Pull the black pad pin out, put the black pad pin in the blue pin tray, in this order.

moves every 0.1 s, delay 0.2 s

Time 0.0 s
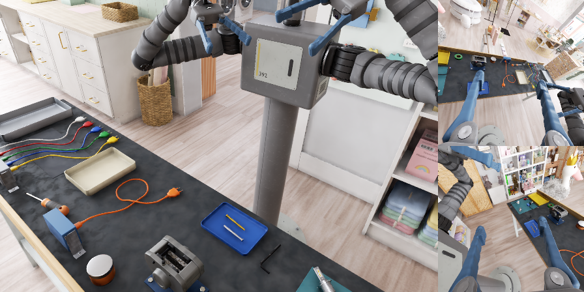C536 R509576481549541423415501447124e425611551 L543554437416546471454469583124e644581416

hold
L497505497
L493512493500499499495
L485523485499498497500
L478534478499497495479
L472544471499496494500
L468551467499496493475
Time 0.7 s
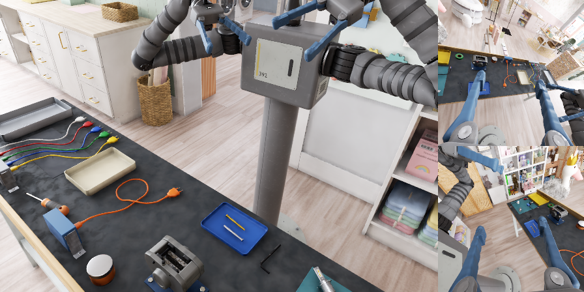C536 R509576481549541423415501447124e425611551 L540559434417547470453470583114e643583416

L466554465499496493500
L466556464498495493476
L466556464498495493500
L465556464498495493475
L465556464498495493500
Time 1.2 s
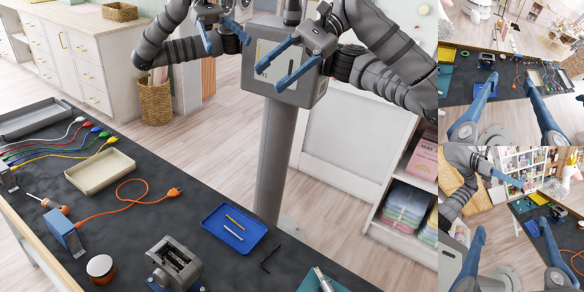C536 R509576481549541423415501447124e425611551 L527579421424555465446476580058e638590413

L465557464498495493476
L465556464498495493500
L465556464499495493500
L465556463498495493500
L465556463498495493500
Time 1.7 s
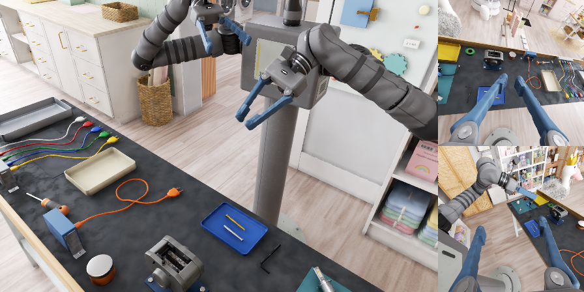C536 R509576481549541423415501447124e425611551 L512601407432561459439483577018e629598410

L465557463498495493500
L465556463498495493500
L465557464498495493500e466515500
L465556464498495494500e465508500
L466554465498496494500e466500501
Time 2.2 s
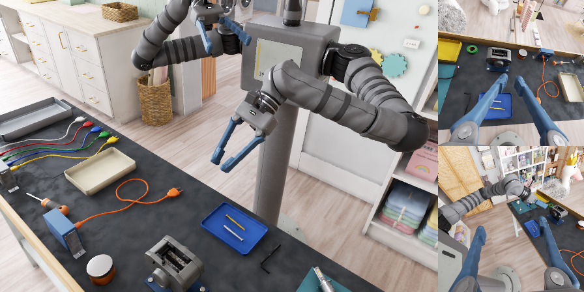C536 R509576481549541423415501447124e425611551 L498623393441567454433491573018e616605409

L468550467498496494500e466494501
L474541472499496495500e470493501
L481530478499497496500e476496502
L488519486
L494509492
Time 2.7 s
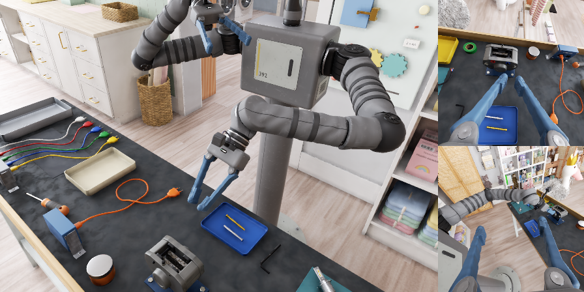C536 R509576481549541423415501447124e425611551 L485643380450570450428499570018e602606410

L497504497
L499501498
hold
hold
hold
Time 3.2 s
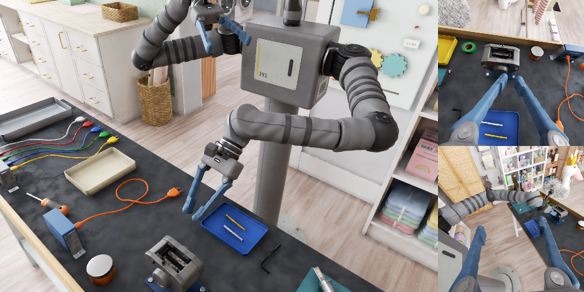C536 R509576481549541423415501447124e425611551 L483647378451571449427500569018e598606410

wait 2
L494500493
L487499486502499501500
L476499475503499501500
L468498466505498501500
L460497457506498502500
L456496453507498502500
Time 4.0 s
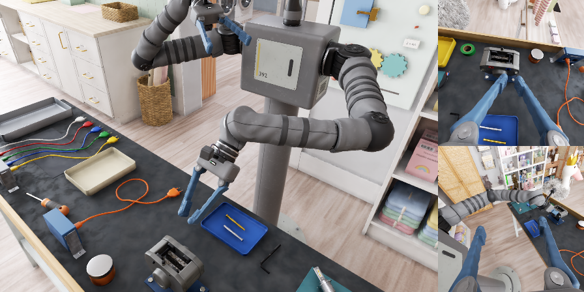C536 R509576481549541423415501447124e425611551 L480647374451571450427498568018e594606411

L458497454506498502500
L461497458505498502500
L468501465504498502500
L474504472503499502500
L483510481502499502500
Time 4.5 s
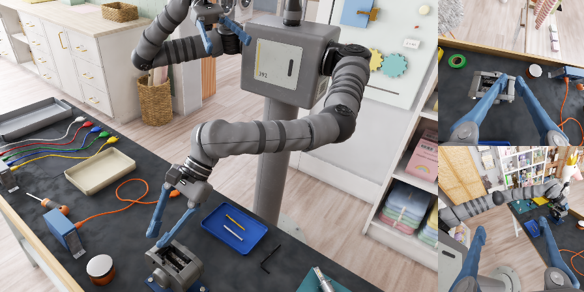C536 R509576481549541423415501447124e425611551 L463646357451575456425491566018e571604419

L490517489502499501500
L496520495
L499519499501499500500e477499520
L501515501501499500500
L503510502502499499500e498503502
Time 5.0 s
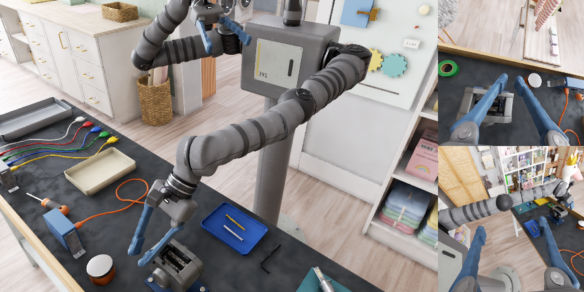C536 R509576481549541423415501447124e425611551 L456650349450576459425486565018e550600433

L503506505502500498500e503502497
L504503505503500497500e503500497
L504501505e506501494
L504500505e515504487
L505500505502500499500
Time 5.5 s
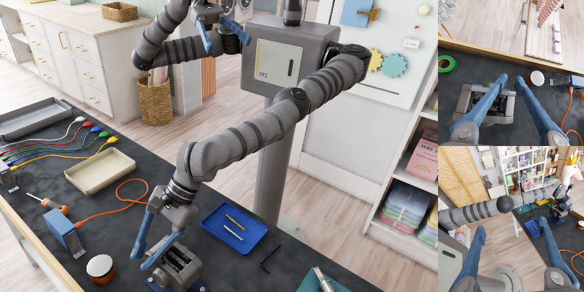C536 R509576481549541423415501447124e425611551 L457654350452578460424486564018e548601434

L504501504
hold
hold
hold
hold
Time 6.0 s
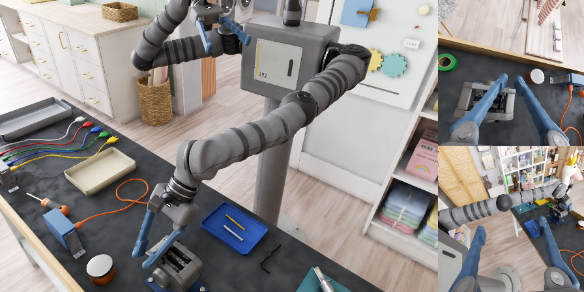C536 R509576481549541423415501447124e425611551 L458653351453579461425486564018e553602430

L501502500499499501500
L499501498497499503500
L498496496
L497489495
L497479497499499500500
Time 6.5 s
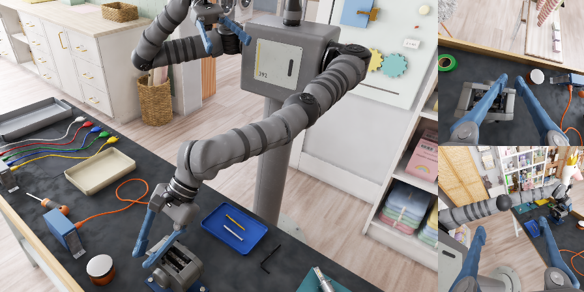C536 R509576481549541423415501447124e425611551 L458653351452578460425486564018e555603429

L500472500498499498500
L507475507495500494500
L516480514492500490500
L526490523489500485500
L533498529487500482500
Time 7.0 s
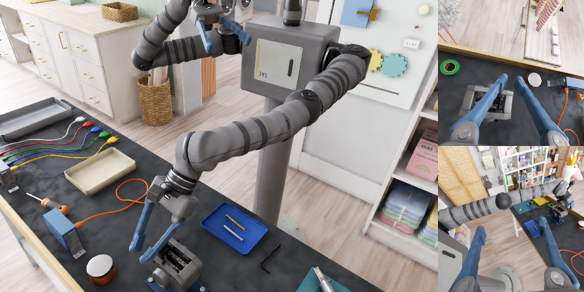C536 R509576481549541423415501447124e425611551 L457646350452577457424489564018e556599428

L537503533486500481500
L539507535486500480500e527473487
L540511534486499480500e518466493
L539515532486499479500e507464500
L531524523488499481500e494473506
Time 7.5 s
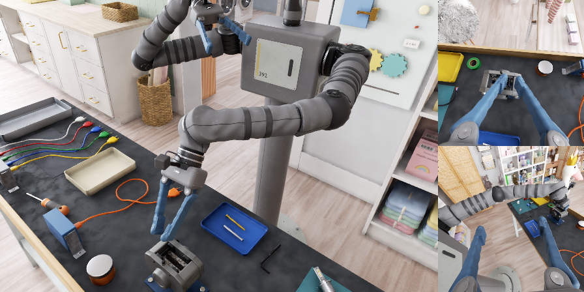C536 R509576481549541423415501447124e425612551 L469644361469576443425517564018e570594419

L519531512490499484500e483489509
L507532503493499489500
L500528497
L496519494
L495512492
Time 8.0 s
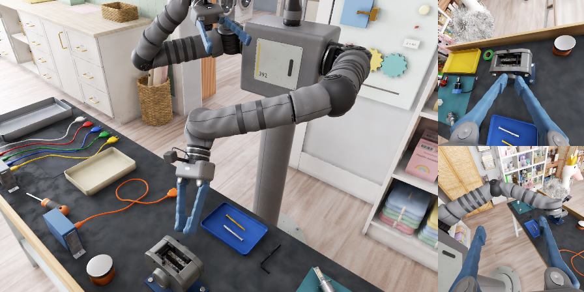C536 R509576481549541423415501447124e425611551 L480653369486570430432544558018e569586420

L494506493
L494502493
hold
hold
hold
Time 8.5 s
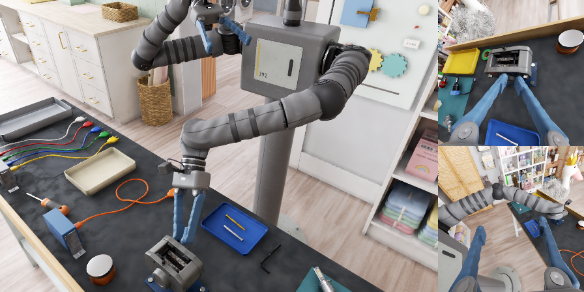C536 R509576481549541423415501447124e425611551 L478658367488570429432547557018e565590422

hold
L498500499500500500491
L498500499500500500491
L498500499500500500491
hold
L499500499500501500491
hold
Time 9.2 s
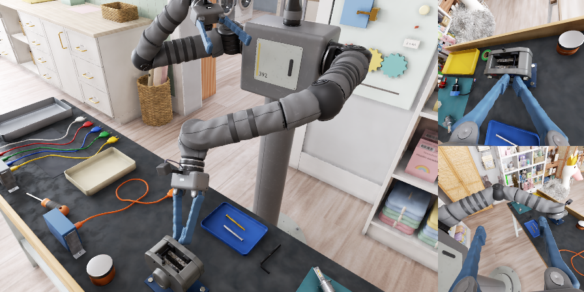C536 R509576481549541423415501447124e425611551 L477658366489570429432547557009e565590422

hold
hold
L501500502
L504500505e502493499
L506500509e504488499
L509500511e505486499
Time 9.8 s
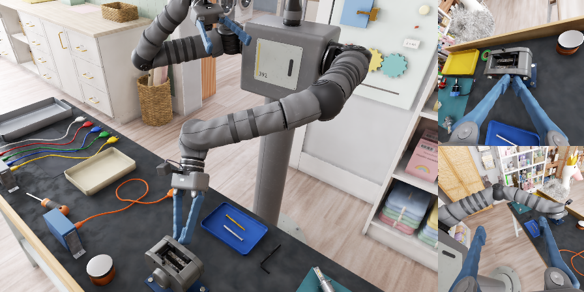C536 R509576481549541423415501447124e425611551 L477658366488570429433547557006e565590422

L511500512
L513500514
L512500514
L508500510
hold
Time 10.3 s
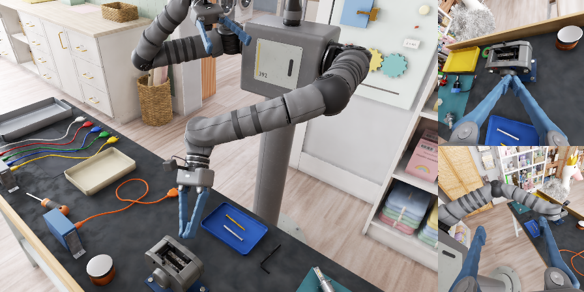C536 R509576481549541423415501447124e425612551 L481658370488570429433547557000e567586421

hold
hold
hold
L500491499502499506510
L499482498503498512507
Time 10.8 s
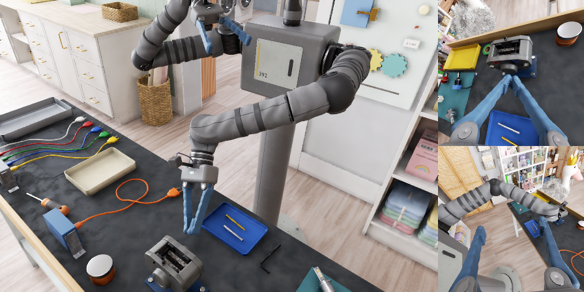C536 R509576481549541423415501447124e425611551 L483658373488570429433547557000e569584420

L498473497505498518500
L496470495506498521500
L491472490507497523500
L487478484507497524500
L482487479507497524500
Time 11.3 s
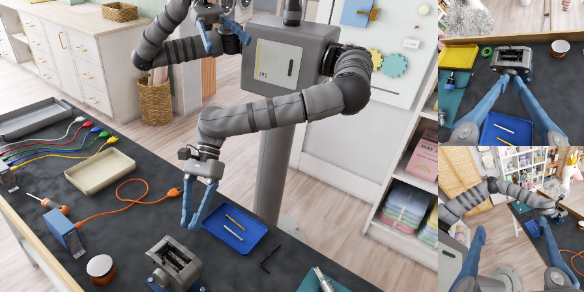C536 R509576481549541423415501447124e425612551 L482650372477570433424530558009e577583417

L480494475507497524500
L479498473507497524500
L479501473507497524500
L480504473506498522500
L481508475504498518500
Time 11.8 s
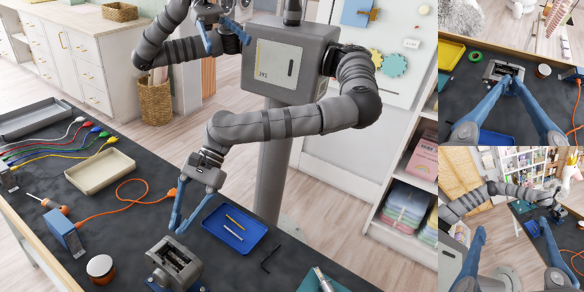C536 R509576481549541423415501447124e425611551 L475646363457567439417498556004e584590413

L485513481502499512500
L489517487501499507500
L493518493
L497517496
L499516498
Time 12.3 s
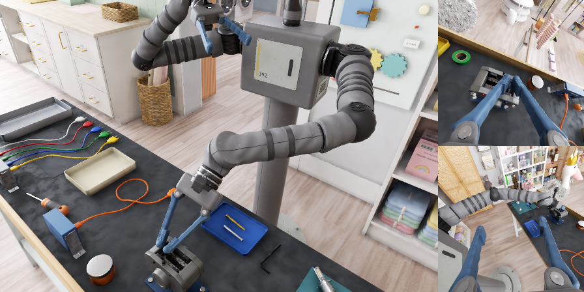C536 R509576481549541423415501447124e425611551 L468650355447561441418479553004e584601413

L500515499
L501515500
L502518500
hold
L502518500
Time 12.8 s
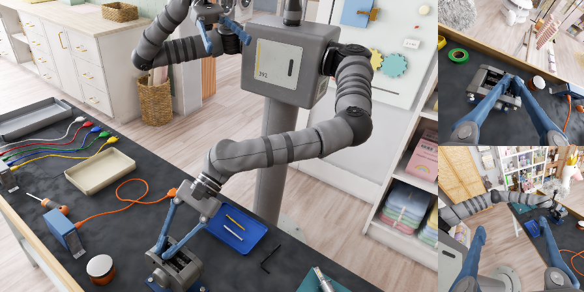C536 R509576481549541423415501447124e425611551 L468653354445559441418478553004e583605414

hold
hold
L502523501501500497495
L502528501
L503529501
L503529502
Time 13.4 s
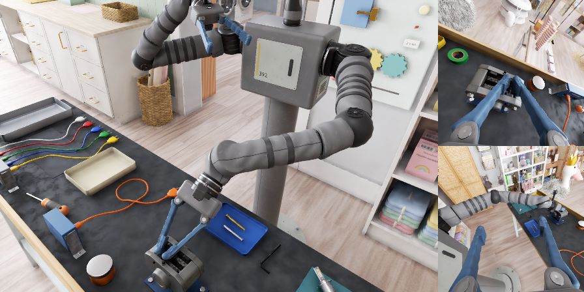C536 R509576481549541423415501447124e425611551 L468654354444558441419477553004e584605414

L505529502
L506529503
L507529504
L508529505
L509529506
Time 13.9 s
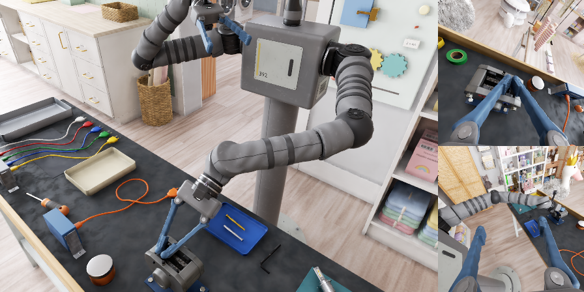C536 R509576481549541423415501447124e425611551 L467654355444557440419477554000e584606414

L510529507
hold
L508529505e502505500
Le500505500
L507529503
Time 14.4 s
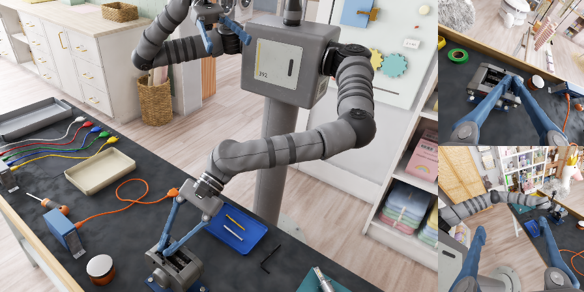C536 R509576481549541423415501447124e425611551 L468653356444557440419477554000e585606413

hold
hold
L505524501
L503518500503499497510
L503508498503499497504
L502498497503499497500
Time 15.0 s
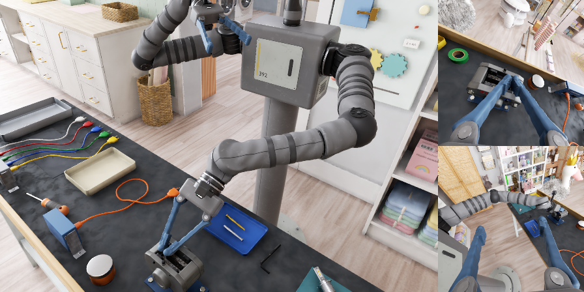C536 R509576481549541423415501447124e425611551 L468653356444557440419477554000e586605413

L502492497507500497500
L501487497512500498505
L499487499517501498500
L499492500521501498500
L498500500523502499500
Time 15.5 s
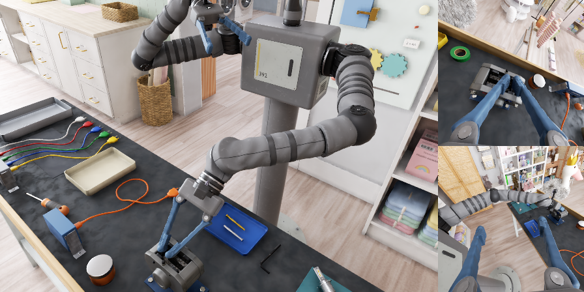C536 R509576481549541423415501447124e425611551 L469652355446563444418476552006e585603413

L498505501523502499500
L498508501518502500500
L498511501
L500514501
L500516501502500500500
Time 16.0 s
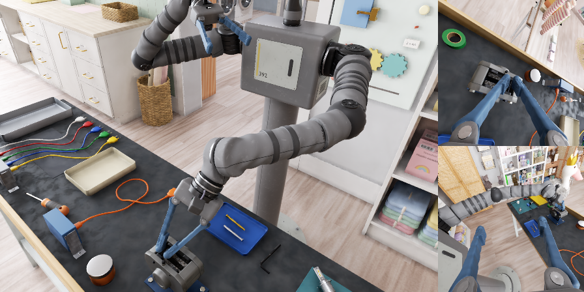C536 R509576481549541423415501447124e425611551 L468652355447577465418464545006e577600416

L501518500
L502518500
L502519500
hold
hold
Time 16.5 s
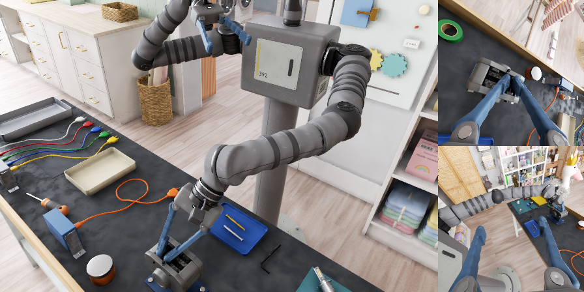C536 R509576481549541423415501447124e425611551 L468655355446578469419461544006e576602416

hold
L501522501501500497493
L501526501
L501527501
hold
L503527501
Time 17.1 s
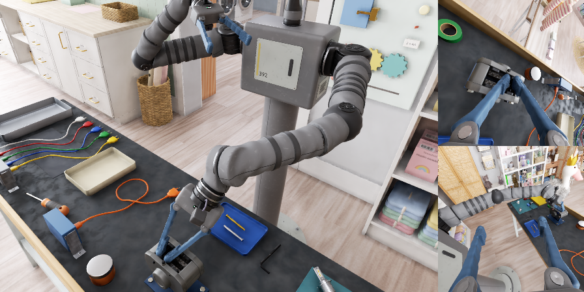C536 R509576481549541423415501447124e425611551 L468655355444577469420460544006e577603416

L504527502
hold
L505527503
L505527504
L506527505
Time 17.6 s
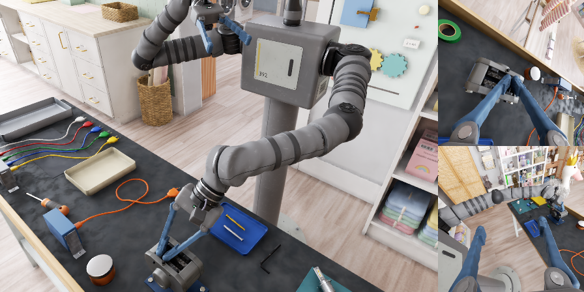C536 R509576481549541423415501447124e425611551 L468655355444577469420460545002e577603416

hold
L507527506
hold
L507527506
hold
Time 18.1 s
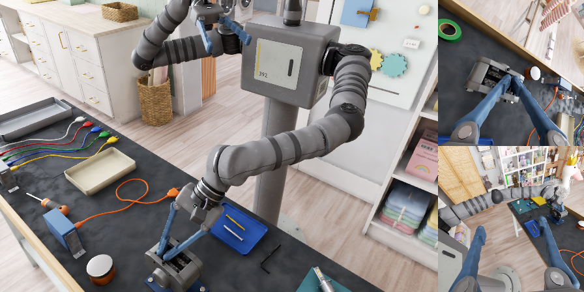C536 R509576481549541423415501447124e425611551 L468655356444577469420460544002e578603415

hold
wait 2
L504522503
L502516501502499496510
L502507499
L502499498
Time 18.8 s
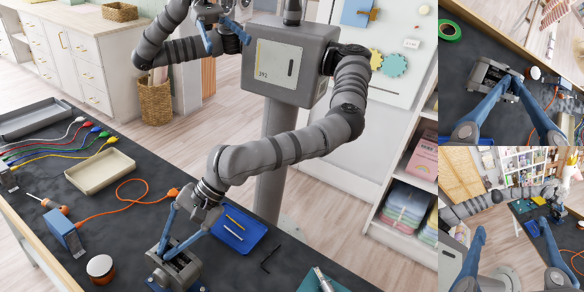C536 R509576481549541423415501447124e425611551 L468655356444577469420460545002e578603415

L501496498
L499495499
L498496500500500500494
L497499500
L499506499
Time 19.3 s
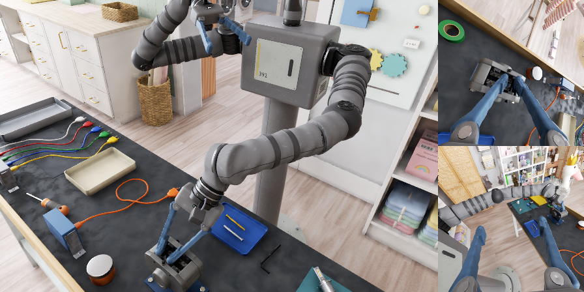C536 R509576481549541423415501447124e425611551 L469654355447579470418462544016e576601416

L500511499
L501515500
L502518500500500500493
L501523501
L502527501
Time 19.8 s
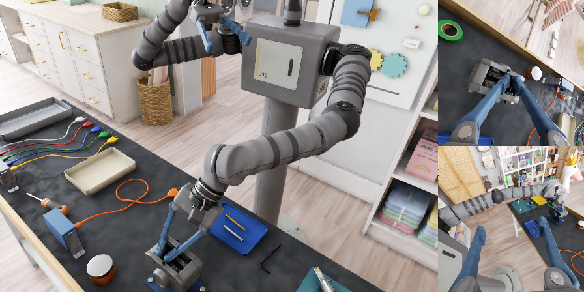C536 R509576481549541423415501447124e425611551 L468655355446578469419461544004e576602416

L502529501
hold
L503529502
hold
L504529503
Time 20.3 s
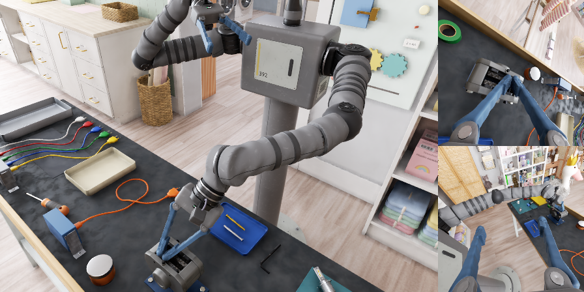C536 R509576481549541423415501447124e425611551 L468655355444577469420460544000e577603416

L504529504
L505529505
L506529506
hold
L506529507
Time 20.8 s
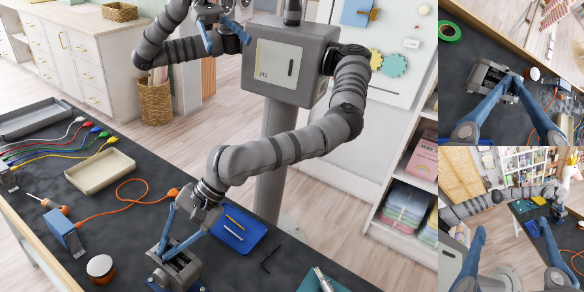C536 R509576481549541423415501447124e425611551 L468655355444576468420460545000e578603416

L506529506
hold
hold
hold
L503523502
L502517500502500496510
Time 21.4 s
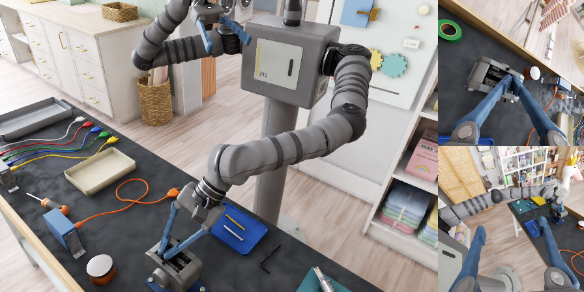C536 R509576481549541423415501447124e425611551 L469655356444576468420459544000e579603415

L501507499502500496504
L501497498
L502488498
L501480502500500498505
L503474505496501496500
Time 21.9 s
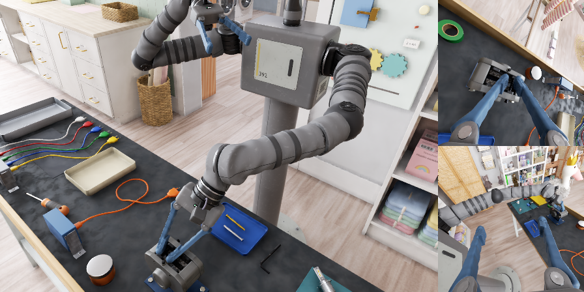C536 R509576481549541423415501447124e425611551 L469654355446579470419461544014e578602416

L507477508493502492500
L510484512489503488500
L512491516487504485500
L514496519485505483500
L514498520485505482500
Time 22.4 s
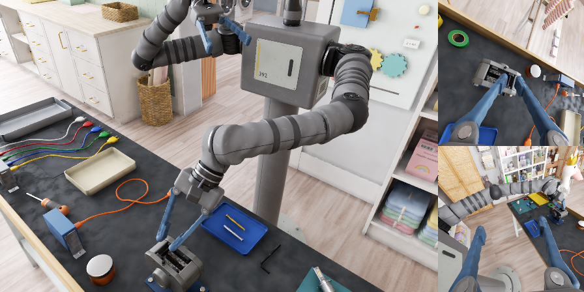C536 R509576481549541423415501447124e425611551 L471646358452581465417472549018e578595415

L515500520485505481500
L514501520485505481500
L514504519484505481500
L513507517484505482500
L511514513485505482500
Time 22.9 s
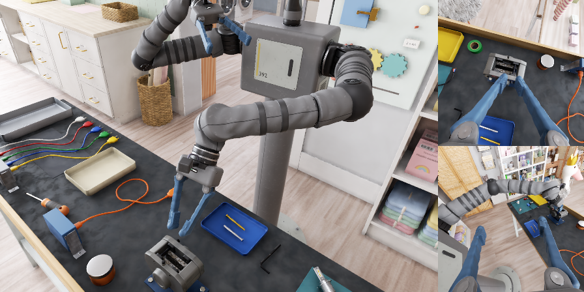C536 R509576481549541423415501447124e425611551 L477646366469581450418504557018e579587415

L507519508485505482500
L503522502485505481500
L501522498485505482500
L498520495489504487500
L496518494
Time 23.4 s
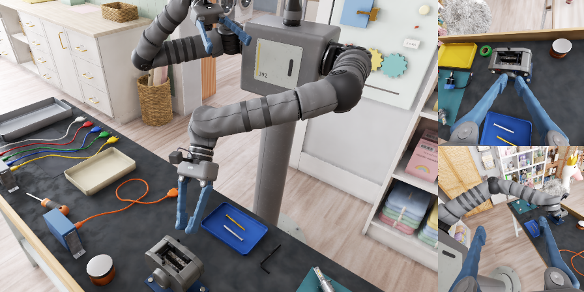C536 R509576481549541423415501447124e425611551 L480652370484574435427536558018e572582419

L494512492497501497500
L494508493
L494504493
L494501494
hold
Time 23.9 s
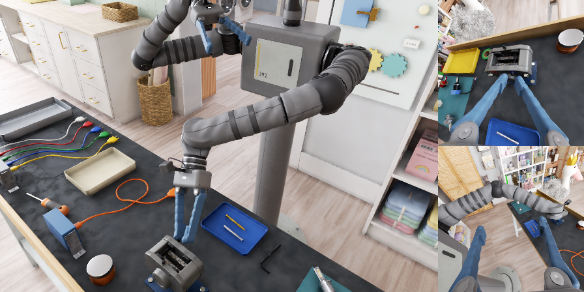C536 R509576481549541423415501447124e425611551 L478658367488570429433547557018e565586422

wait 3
L499500498500500500491
L499500498500500500491
L499500498500500500491
hold
L499500498500500500491
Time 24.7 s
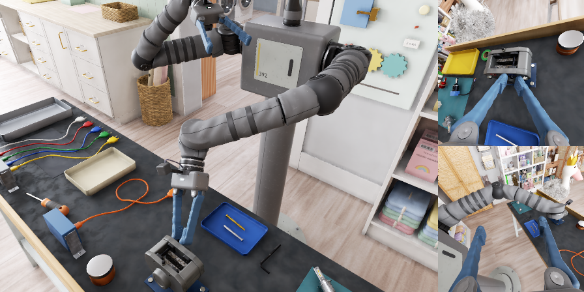C536 R509576481549541423415501447124e425611551 L477658366489570429432547557018e563587423

L500500499500500500491
hold
hold
hold
hold
hold
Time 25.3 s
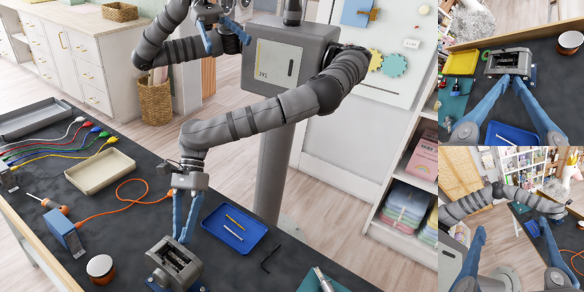C536 R509576481549541423415501447124e425611551 L477658366489570429432547557007e563587423

hold
L502500502
L504500505
L507500508
L509500511
L511500513
L513500516
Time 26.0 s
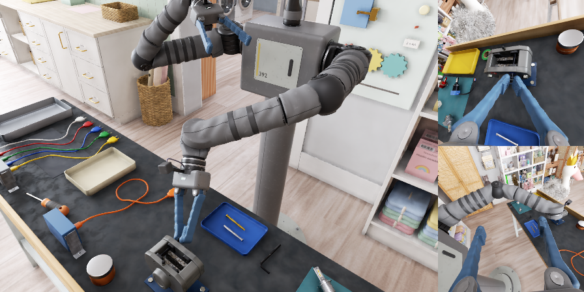C536 R509576481549541423415501447124e425611551 L478658367488569429432547557007e564586423

L515500519
L518500521
L519500524
L521500525e514484496
L523501527503498502500
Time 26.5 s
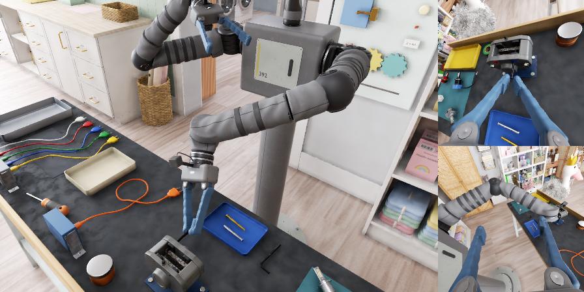C536 R509576481549541423415501447124e425612551 L484658374488569429432547557007e569583421

L528502529505495504500
L534506529508491508500
L539510528511488510500
L543514525512486512500
L546516521513486513500
